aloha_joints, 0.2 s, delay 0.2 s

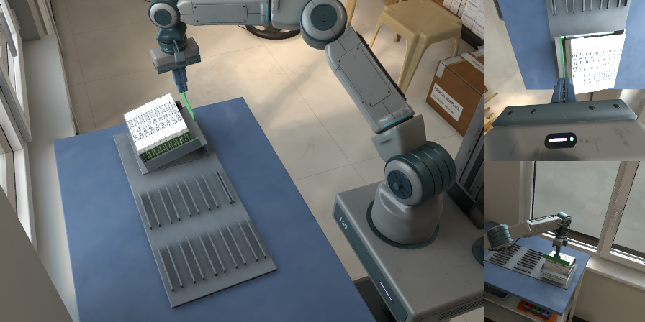R joints -103 -54 -119 62 -47 89 61, 452 -481 202, -7 0 -100, 100 5 -7, 2. Torso joints 525. Base. Camera 648 541 976, -23 -66 -71, -94 34 0
[-1.799, -0.938, -2.081, 1.089, -0.815, 1.557, 1.067, 0.02, 0.525, 0.000, 0.000, 0.000]

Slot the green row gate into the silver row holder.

[-1.810, -0.987, -2.107, 1.126, -0.855, 1.483, 1.097, 0.00, 0.525, 0.000, 0.000, 0.000]
